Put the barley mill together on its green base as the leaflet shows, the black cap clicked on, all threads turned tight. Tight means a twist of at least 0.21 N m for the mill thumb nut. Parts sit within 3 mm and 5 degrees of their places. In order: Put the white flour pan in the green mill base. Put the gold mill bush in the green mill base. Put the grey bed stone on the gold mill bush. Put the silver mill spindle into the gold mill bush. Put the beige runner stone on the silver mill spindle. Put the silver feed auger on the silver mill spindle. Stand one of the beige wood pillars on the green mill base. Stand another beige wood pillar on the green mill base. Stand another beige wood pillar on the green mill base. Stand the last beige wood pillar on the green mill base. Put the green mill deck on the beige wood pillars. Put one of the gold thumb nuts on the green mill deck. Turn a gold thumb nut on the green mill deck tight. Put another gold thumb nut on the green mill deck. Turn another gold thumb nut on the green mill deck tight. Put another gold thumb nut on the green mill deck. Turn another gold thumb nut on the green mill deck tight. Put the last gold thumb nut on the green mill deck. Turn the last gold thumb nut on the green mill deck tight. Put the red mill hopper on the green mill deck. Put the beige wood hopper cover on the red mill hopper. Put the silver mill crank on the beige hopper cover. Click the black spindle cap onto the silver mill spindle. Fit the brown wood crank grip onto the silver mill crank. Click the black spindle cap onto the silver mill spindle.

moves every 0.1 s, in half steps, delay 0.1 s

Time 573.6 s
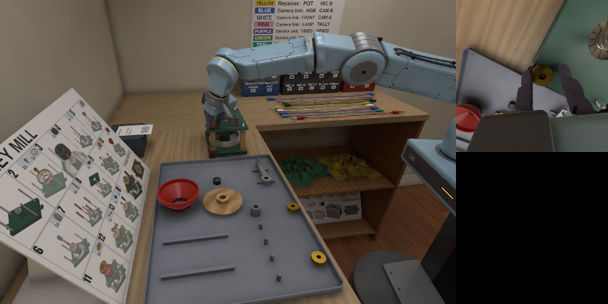C530 R483588438474594523566500575037e576533416

R498500501500496500500
R502500495500468500500
R505500488500430500500
R508498489500412500500
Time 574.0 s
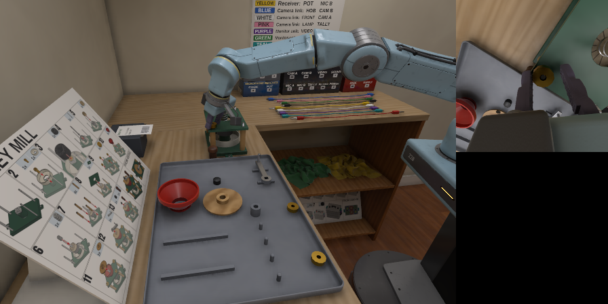C530 R482589437470594519553500585037e577530417

R510500492500410500500
R511500496498414501500
R512498498498414501500
R513498502500416500500
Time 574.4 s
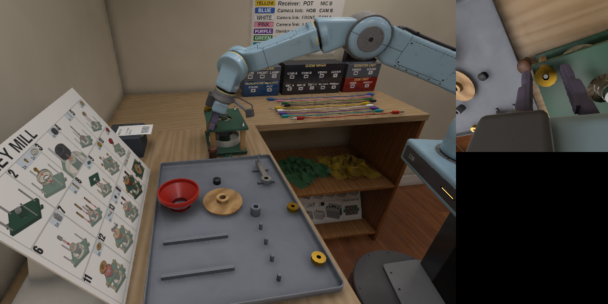C530 R485589436465594496488500599037e580521427

R511500503500416500500
R509502504499418498500e493554554
R507502508500428500484e489564547
R505500509500458500500
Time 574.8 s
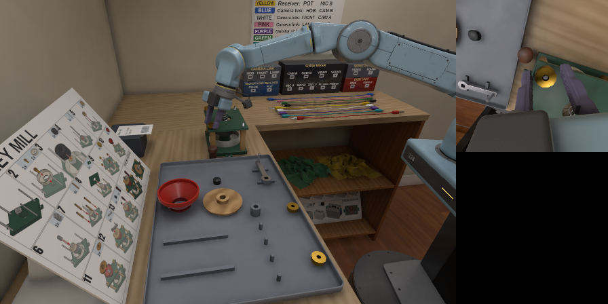C530 R487588436473594478438500579037e580526439

R502500503500486500500
hold
hold
hold
R501500497498500501490
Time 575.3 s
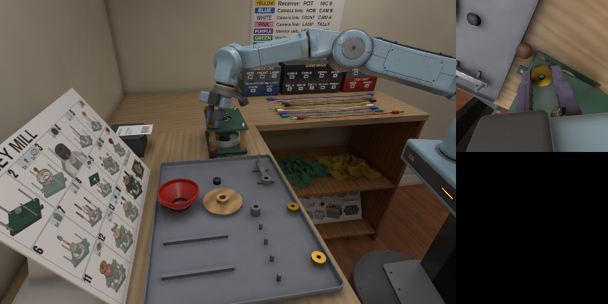C530 R487588437477594474424500565025e579532442

hold
R500500496500508500500
R496500493499538498500e507464480
R492500493499566498500e507448459
